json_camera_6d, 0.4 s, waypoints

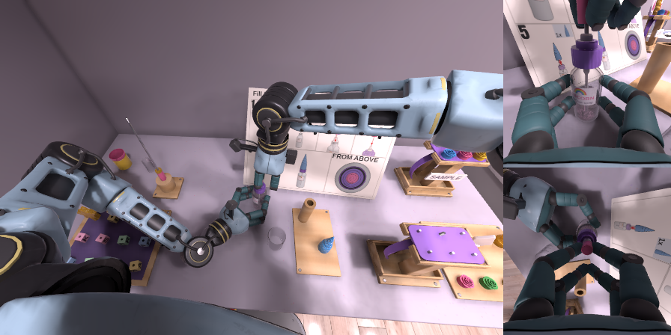R 41 35 509, -1 61 79, 23 -77 60, 7, tips 18 -11 130, 19 12 130, -19 6 130, -19 -4 130. L 22 89 581, 68 -48 56, 73 54 -42, 33, tips 18 24 131, 19 -25 131, -19 -26 131, -19 25 130. Base. Head 17 52. Camera 559, 0 -62 -79
{"right": {"position": [0.041, 0.035, 0.509], "rotation": [-0.974, -0.185, 0.134, 0.228, -0.769, 0.597], "gripper": 0.007, "thumb": [0.018, -0.011, 0.130], "index": [0.019, 0.012, 0.130], "middle": [-0.019, 0.006, 0.130], "ring": [-0.019, -0.004, 0.130]}, "left": {"position": [0.022, 0.089, 0.581], "rotation": [0.101, -0.693, -0.713, 0.730, 0.539, -0.421], "gripper": 0.033, "thumb": [0.018, 0.024, 0.131], "index": [0.019, -0.025, 0.131], "middle": [-0.019, -0.026, 0.131], "ring": [-0.019, 0.025, 0.130]}, "base": [0.000, 0.000, 0.000], "head": [0.295, 0.905]}

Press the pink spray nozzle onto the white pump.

{"right": {"position": [0.042, 0.041, 0.515], "rotation": [-0.974, -0.178, 0.142, 0.228, -0.765, 0.603], "gripper": 0.000, "thumb": [0.019, 0.017, 0.112], "index": [0.019, -0.029, 0.097], "middle": [-0.019, -0.034, 0.095], "ring": [-0.019, 0.036, 0.094]}, "left": {"position": [0.021, 0.089, 0.583], "rotation": [0.106, -0.697, -0.710, 0.731, 0.539, -0.420], "gripper": 0.018, "thumb": [0.018, 0.005, 0.124], "index": [0.020, 0.006, 0.118], "middle": [-0.018, 0.008, 0.115], "ring": [-0.018, -0.007, 0.116]}, "base": [0.000, 0.000, 0.000], "head": [0.294, 0.904]}
